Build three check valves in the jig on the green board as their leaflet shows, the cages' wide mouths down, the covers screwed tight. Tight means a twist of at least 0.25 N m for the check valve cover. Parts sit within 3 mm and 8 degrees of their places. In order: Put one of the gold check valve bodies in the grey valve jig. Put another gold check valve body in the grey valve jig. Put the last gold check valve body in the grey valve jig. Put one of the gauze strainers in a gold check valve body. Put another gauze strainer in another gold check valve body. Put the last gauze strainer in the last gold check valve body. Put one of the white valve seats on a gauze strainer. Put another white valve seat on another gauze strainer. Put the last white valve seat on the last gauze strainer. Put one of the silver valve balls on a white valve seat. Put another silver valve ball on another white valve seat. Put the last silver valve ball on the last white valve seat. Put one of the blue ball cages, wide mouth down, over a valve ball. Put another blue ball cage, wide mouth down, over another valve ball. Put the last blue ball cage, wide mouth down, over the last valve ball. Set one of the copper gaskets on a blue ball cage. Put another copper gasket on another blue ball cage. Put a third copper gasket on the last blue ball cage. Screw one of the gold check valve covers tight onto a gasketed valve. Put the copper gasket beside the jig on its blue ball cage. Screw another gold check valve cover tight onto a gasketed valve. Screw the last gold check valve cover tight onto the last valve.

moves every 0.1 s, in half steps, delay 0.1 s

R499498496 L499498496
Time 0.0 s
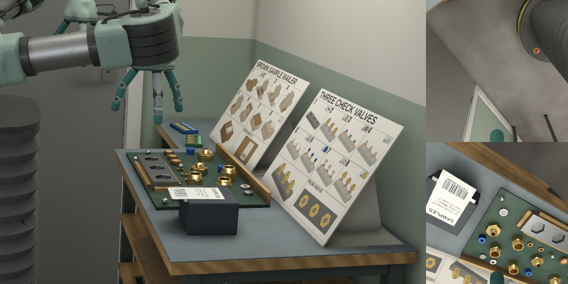C514 R470580624500600500473500596142t500418647i571541647m429541647e472533554 L417565702500600500527500404142t500582647i571459647m429459647e369530747

B502500494
B507501480
R499498498 B513501461
L503498497 B519501446
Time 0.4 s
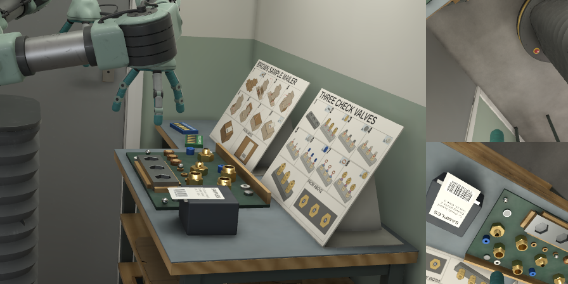C514 R472579619500600500478500598142t500418647i571541647m429541647e472533550 L423565700500600500522500402142t500582647i571459647m429459647e379530748

B522501437
B522502436
B519502443
B515501457
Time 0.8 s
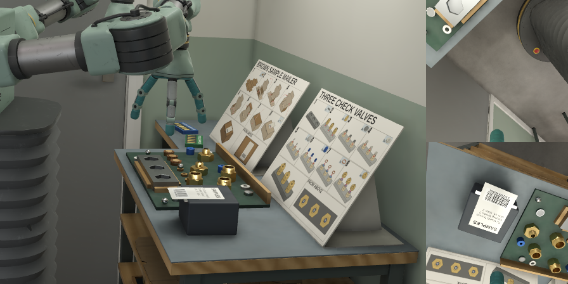C514 R483580602499600500495500600142t500418647i571541647m429541647e469533534 L448565690499600500505500400142t500582647i571459647m429459647e411530745

B508500476
hold
hold
hold
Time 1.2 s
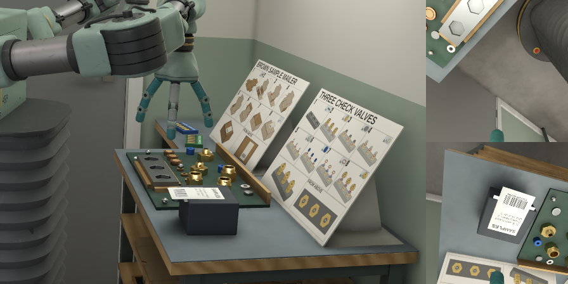C514 R483579597500600500500500600142t500418647i571541647m429541647e467532530 L452565687500600500501500400142t500582647i571459647m429459647e418530743

hold
hold
hold
hold
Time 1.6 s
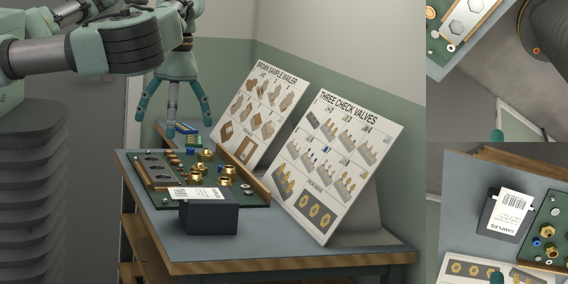C514 R484580597500600500500500600142t500418647i571541647m429541647e467533530 L453565687500600500501500400142t500582647i571459647m429459647e419530743

hold
R495496497 L501500496t500498500i498501500m502501500
R496498495 L510504493500502500500t500490500i491505500m509505500
R495498489 L522510490t500488500i490506500m510506500
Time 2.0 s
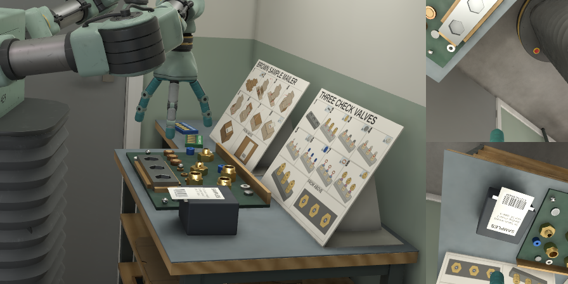C514 R483579597500600500500500600142t500418647i571541647m429541647e467533530 L453565687500600500501500400140t500578647i568461647m432461647e419531743

R494498485 L532514487500504500500t500489500i490506500m510506500
R490496480 L539520485500504500500t500493500i491505500m509505500
R486494479 L547524483500506500500t500494500i490506500m510506500
R483494476 L553530481t500495500i490506500m510506500
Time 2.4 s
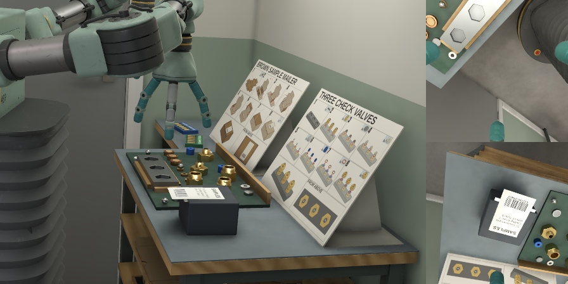C514 R482579595500600500500500600142t500418647i571541647m429541647e467533527 L459568685499600500499500400112t500566647i555468647m445468647e423531741

R482494474 L557534480502506499500t500494500i490505500m510505500
R483494469 L559538479501506498500t500493500i490506500m510506500
R482494468 L558540477501506498500t500492500i490506500m510506500
R481494464 L558544477499506498500t500492500i490506500m510506500
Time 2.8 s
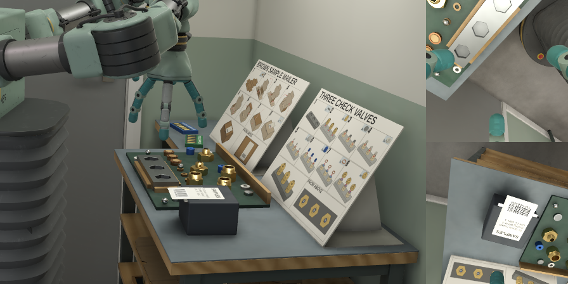C514 R480579591500600500500500600142t500418647i571541647m429541647e465533523 L468574682499600500496500400088t500557647i543475647m457475647e430533737

R479494464 L556546478499506498500t500491500i490506500m510506500
R479494464 L557548480499506498500t500491500i489506500m511506500
R479492464 L553548481500506500500t500491500i495503500m505503500
R479492464 L551550481500506500500t500488500i495503500m505503500
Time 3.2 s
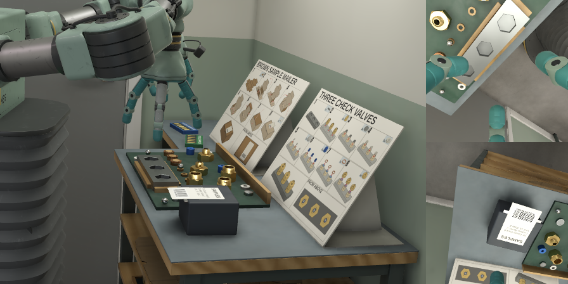C514 R477578586500600500500500600142t500418647i571541647m429541647e463532518 L477582679500600500492500400064t500546647i532482647m468482647e436536734

R479492464 L551552481500506500500t500488500
R480494466 L547556483499506498500t500497499i495503499m505503499
R482494468 L545556483t500490497i485509495m515509495
R484494471 L541560484499504498500t500496499i496502499m504502499
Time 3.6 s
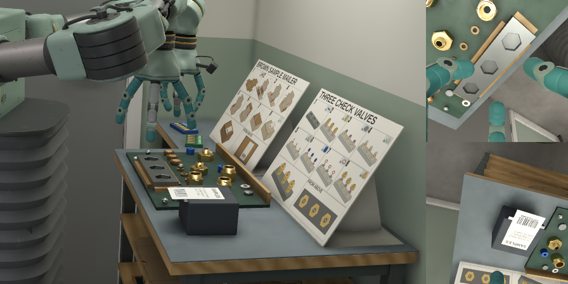C514 R475577580500600500500500600142t500418647i571541647m429541647e461532513 L485591676499600500489500401047t500536646i525486646m475486646e441540730

R485494475 L540562487499504498500t500489497i490506496m510506496
R486496479 L534564488t500501501i508495502m492495502
R488496480 L530566489500504500500
R491496484 L524568491t500504502
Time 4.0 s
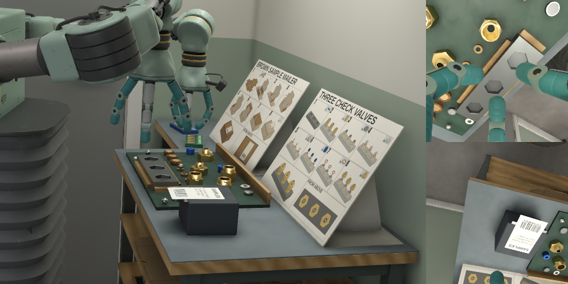C514 R473577577500600500500500600142t500418647i571541647m429541647e459532510 L491601674500600500487500401043t500531646i525486646m475486646e445546727

R493496490 L521570492
L515566494501502498500
L509560495
L505550496
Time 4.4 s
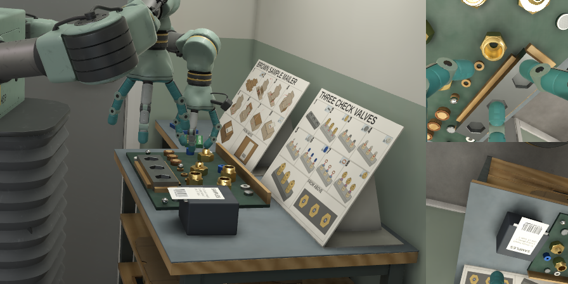C514 R472577576500600500499500600142t500418647i571541647m429541647e458532508 L494612674500600500486500401050t500533646i529483646m471483646e447552725

L501542498
L499532498
L499522498
hold
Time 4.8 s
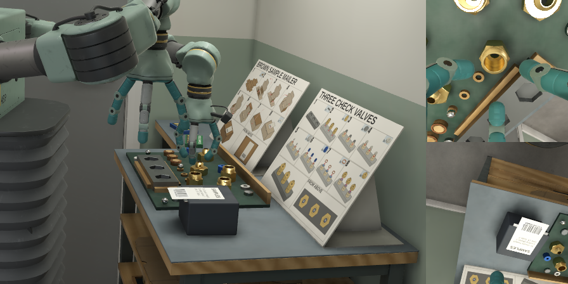C514 R472577576500600500500500600142t500418647i571541647m429541647e458532508 L495618673500600500486500401050t500533646i529483646m471483646e447555725

hold
hold
L498498499
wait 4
R495496497 L496494499
hold
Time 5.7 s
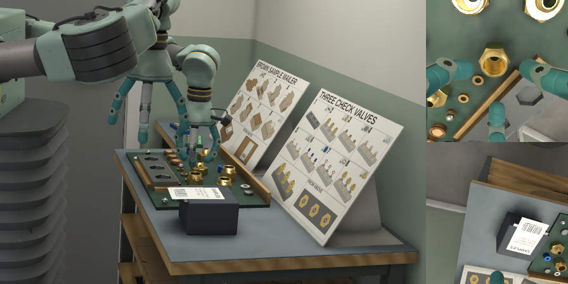C514 R472577576500600500500500600142t500418647i571541647m429541647e458532508 L495619673500600500486500401050t500533646i529483646m471483646e447556725

hold
hold
hold
L500510500
L504526501
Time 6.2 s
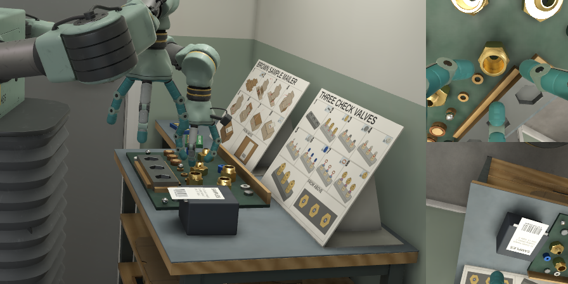C514 R472577575500600500500500600142t500418647i571541647m429541647e458532508 L495619673500600500486500401050t500533646i529483646m471483646e447555725

L504546501
L502556499
L500552500
L498542499
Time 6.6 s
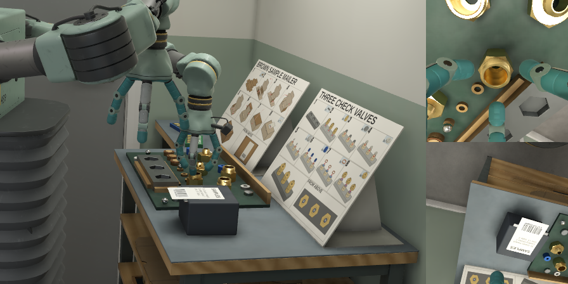C514 R472577575500600500500500600142t500418647i571541647m429541647e458532508 L496627673500600500486500401050t500533646i529483646m471483646e448560724

L498530499
L498522499
hold
hold
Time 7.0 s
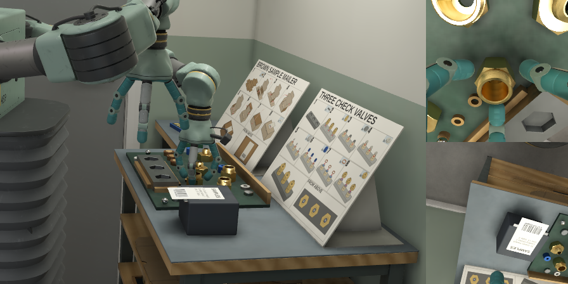C514 R472577575500600500500500600142t500418647i571541647m429541647e458532508 L496631673500600500486500401050t500533646i529483646m471483646e448562724

hold
hold
Lt500496500i497502500m503502500
Li496502500m504502500
Lt500495500
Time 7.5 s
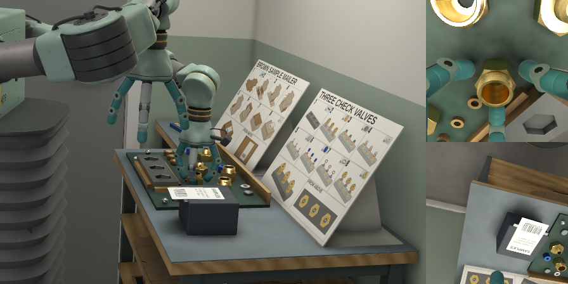C514 R472577575500600500500500600142t500418647i571541647m429541647e458532508 L496631673500600500486500401045t500530646i527484646m473484646e448562724

Lt500496500i496502500m504502500
Lt500496500i496502500m504502500
Lt500496500i497502500m503502500
Lt500496500i496502500m504502500
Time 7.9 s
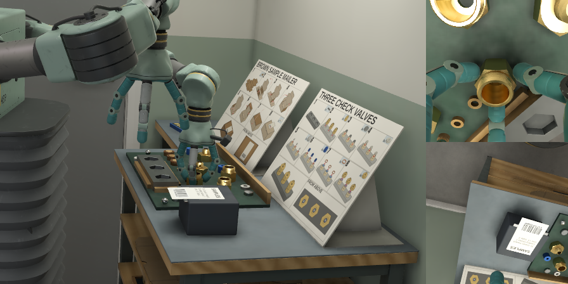C514 R472577575500600500500500600142t500418647i571541647m429541647e458532508 L496631673500600500486500401036t500525646i523487646m478487646e447562724

Lt500496500i499501500m503502500
Lt500499500m500501500
Lt500491496i488507494m512507494
Lt500482491i477514487m522513487
hold
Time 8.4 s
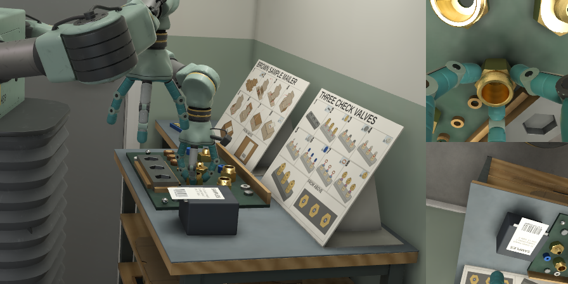C514 R472577575500600500500500600142t500418647i571541647m429541647e458532508 L496632673500600500486500401030t500522646i521488646m480488646e447562724

Lm521512489
L498488499i479512489
L496478501
L490462507
L481448520500502500500
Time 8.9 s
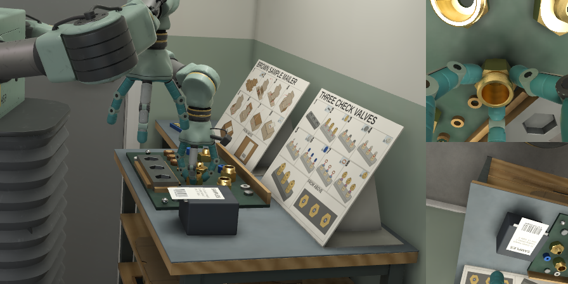C514 R472577575500600500500500600142t500418647i571541647m429541647e458532508 L496630674500600500486500401030t500522646i521488646m480488645e447561725

L460438543500504500500
L440436567500506500500t500482491i476514486m524513486
L423444588500508500500t500479489i473516484m526515484
L412454600500508500500t500477487i471517481m529516481
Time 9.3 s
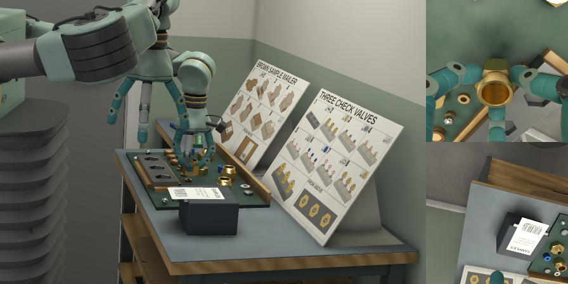C514 R472577575500600500500500600142t500418647i571541647m429541647e458532508 L490622680500600500484500401030t500522646i521488646m480488645e439556733

L407468605500508500500t500477488
L406478608501508502500
L407490605501508502500
L413502597501508502500
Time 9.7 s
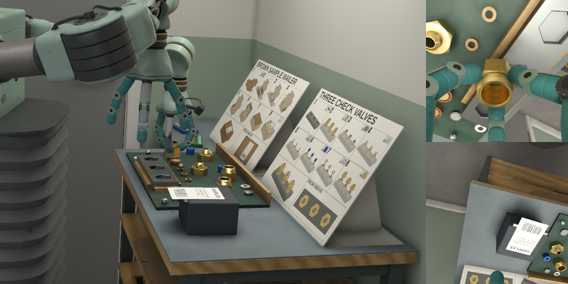C514 R472577576500600500500500600142t500418647i571541647m429541647e458532508 L476617697501600500479500402029t500521645i520488645m480488645e421553745

L431516578500508500500
L451526553
L471528529
L485524513
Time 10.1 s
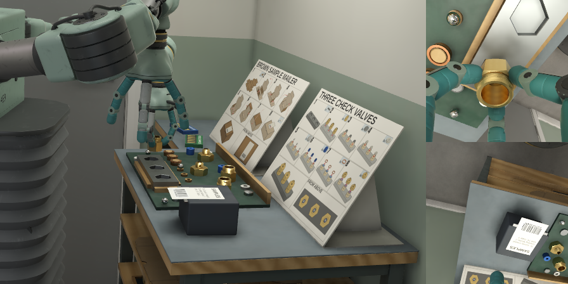C514 R472577576500600500500500600142t500418647i571541647m429541647e458532508 L466620709501600500476500403029t500521645i520488645m480488645e408554750

L494514502
hold
hold
hold
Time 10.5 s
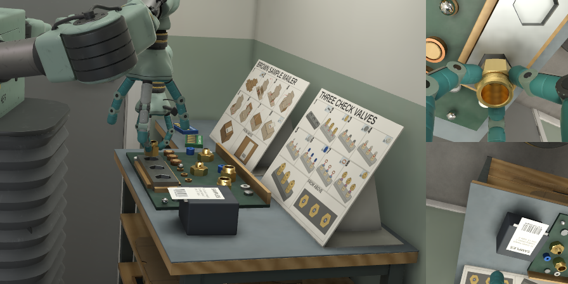C514 R472577575500600500500500600142t500418647i571541647m429541647e458532508 L465623710500600500476500403029t500521645i520488645m480488645e407554750

hold
L499498498
L500502500500498500500
L501506502
L499508502
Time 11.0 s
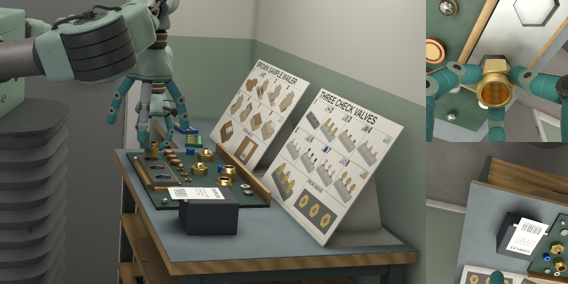C514 R472577575500600500500500600142t500418647i571541647m429541647e458532508 L465624710500600500476500403029t500521645i520488645m480488645e407555750

L498508501
L498508499
L498510499
L498510499
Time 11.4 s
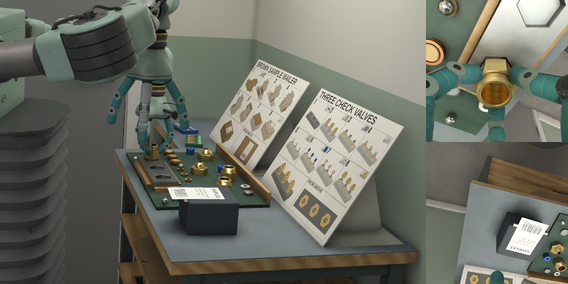C514 R472577576500600500500500600142t500418647i571541647m429541647e458532508 L465626711500600500476500403029t500521645i520488645m480488645e407555750

L498510499
L498510499
L498508499
hold
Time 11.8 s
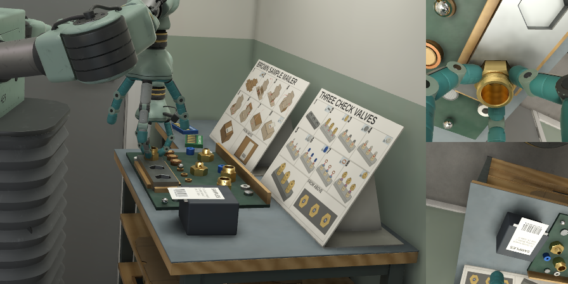C514 R472577576500600500500500600142t500418647i571541647m429541647e458532508 L465628711500600500476500403029t500521645i520488645m480488645e407556750

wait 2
Lt500483492i477513487m522513487
Lt500494498i492505497m508505497
Lt500501500i501500500m499500500
Lt500502500i502499500m498499500
L499486498t500503500i502498500m498498500
L499470496t500503500i503498500m497498500
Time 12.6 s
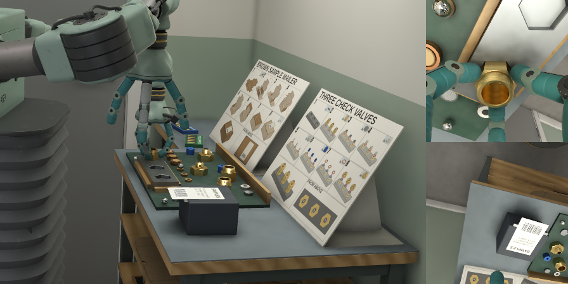C514 R472577575500600500500500600142t500418647i571541647m429541647e458532508 L465628711500600500476500403035t500524646i523486646m478487646e407556750

L504450493t500508500i506497500m494497500
L512438484500502500500i504498500
L536440465500506500500m496498501
L560446441500510500500t500502501i501499501
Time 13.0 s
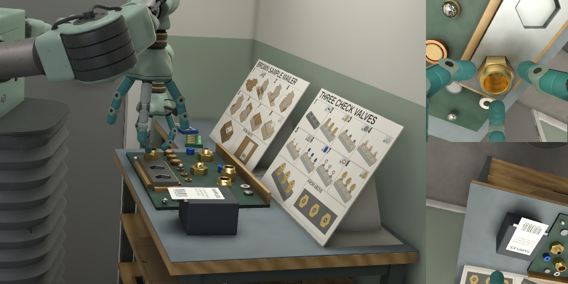C514 R472577576500600500500500600142t500418647i571541647m429541647e458532508 L467620709500600500476500403048t500532646i528484646m472484646e409554750

L584460422500514500500
L599468410500516500500
L604478404500518500500
L605484402500518500500
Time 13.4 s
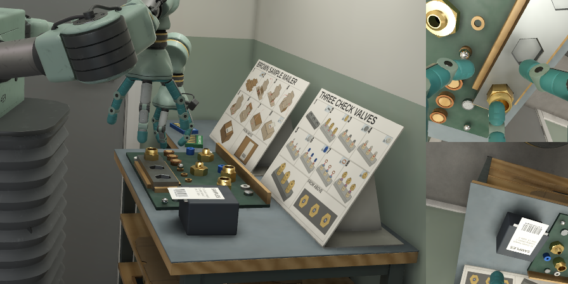C514 R472577575500600500500500600142t500418647i571541647m429541647e458532508 L481615697500600500468500405050t500533647i528483647m471483647e427553742

L605490400502518499500
L605496400502518499500
L606502399499518498500
L605508402499520498500
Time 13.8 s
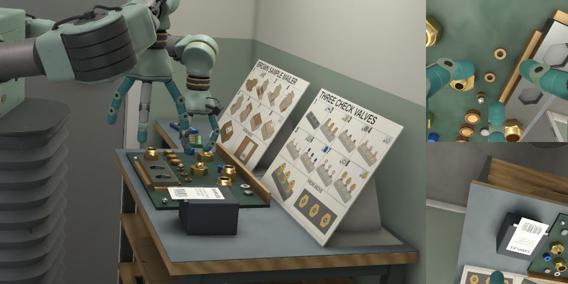C514 R472577575500600500500500600142t500418647i571541647m429541647e458532508 L498615682499600500459500409050t500533647i528483647m471483647e445552728

L597518408499518498500
L585526420499516498500
L561532443
L536532465499506498500
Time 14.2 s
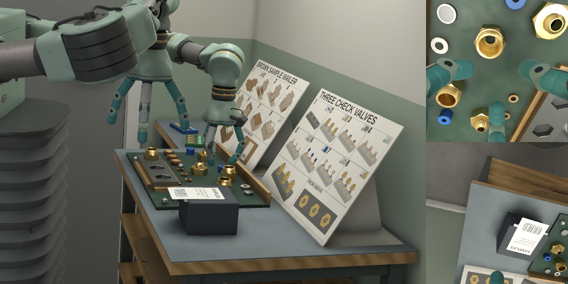C514 R472577575500600500500500600142t500418647i571541647m429541647e458532508 L512618668499600500451499413050t500533647i528483647m471483647e457554713

L515524485
hold
hold
hold
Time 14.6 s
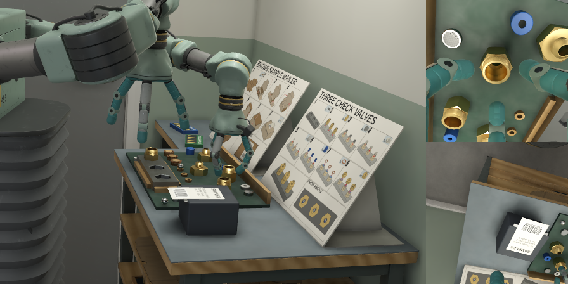C514 R472577575500600500500500600142t500418647i571541647m429541647e458532508 L514622667500600500450500413050t500533647i528483647m471483647e459555710

hold
L496514501
L496532501500502500500
L496546501
L496548501
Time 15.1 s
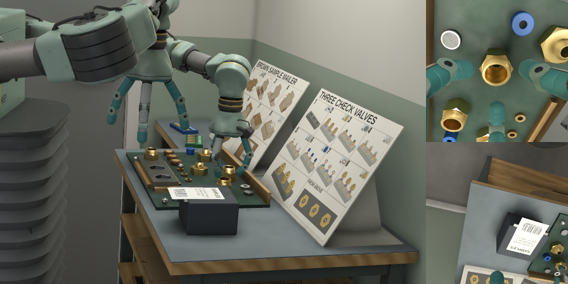C514 R472577575500600500500500600142t500418647i571541647m429541647e458532508 L514624667500600500450500414050t500533647i528483647m471483647e459558710

L498538501
L498528499
hold
L498506499
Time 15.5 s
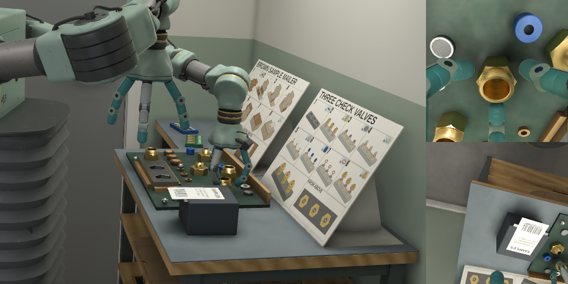C514 R472577575500600500500500600142t500418647i571541647m429541647e458532508 L514631667500600500449500414050t500533647i528483647m471483647e459561709

hold
hold
hold
Lt500494500i495503500m504503500
hold
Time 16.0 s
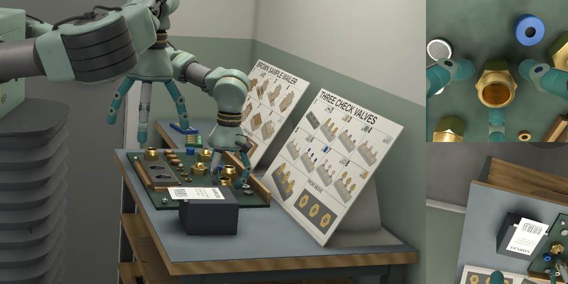C514 R472577575500600500500500600142t500418647i571541647m429541647e458532508 L514632667500600500449500414048t500531647i528484647m472484647e459561709

Lt500494500i495503500m504503500
Lt500494500i495503500m505503500
Lt500494500i495503500m505502500
Lt500494500i495503500m505502500
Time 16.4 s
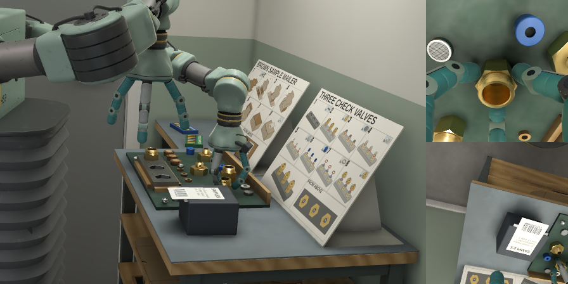C514 R472577575500600500500500600142t500418647i571541647m429541647e458532508 L514632667500600500449500414034t500524647i522487647m478487647e459561709

Lt500498499i498502499m501501499
Lt500489495i487508493m513508494
Lt500480490i475515485m524514486
Lt500474485i468519478m531518479
L498492501i469518479
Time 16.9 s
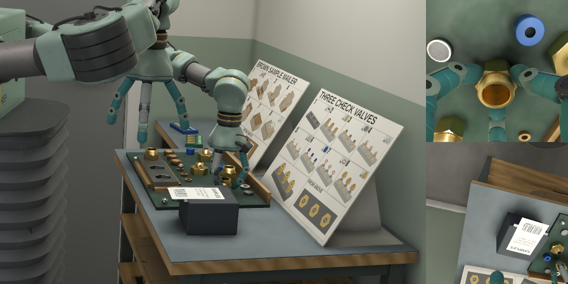C514 R472577575500600500500500600142t500418647i571541647m429541647e458532508 L514632667500600500449500414030t500522646i520488646m479488646e459561709

L496484499t500475486m530517480
L490470503t500476487
L481454507502496499500i470519479
L460442522502492499500
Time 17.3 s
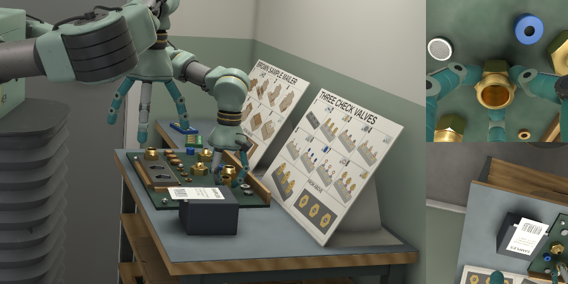C514 R472577575500600500500500600142t500418647i571541647m429541647e458532508 L514630667500600500449500414029t500521646i520487646m479488646e458559711

L429434537500486500500
L403438553500482500500
L383448562500480500500
Re501500502 L374462569500478500500e411492596
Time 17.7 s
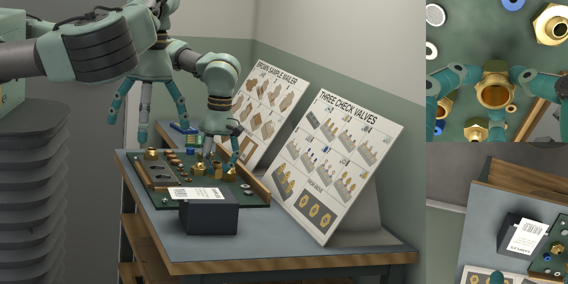C514 R472577575500600500500500600142t500418647i571541647m429541647e458532508 L504621673500600500455500411029t500521646i520488646m479488646e450554722

L368474571501476502500
L368484571501476502500
L372496568501476502500
L387510557501480502500
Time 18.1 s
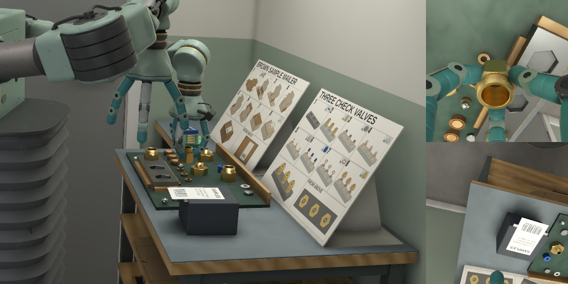C514 R472577575500600500500500600142t500418647i571541647m429541647e458532508 L484617684501600500467501406029t500521646i520488646m479488646e434554737

L414524543500484500500
L447530525
L472528512
L488520503501498502500
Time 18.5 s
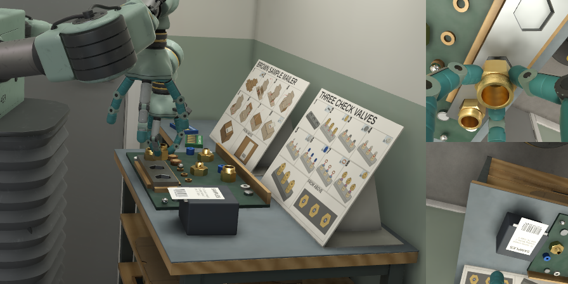C514 R472577576500600500500500600142t500418647i571541647m429541647e458532508 L471621691501600500475500403029t500521646i520488646m479488646e424556743

hold
hold
hold
hold
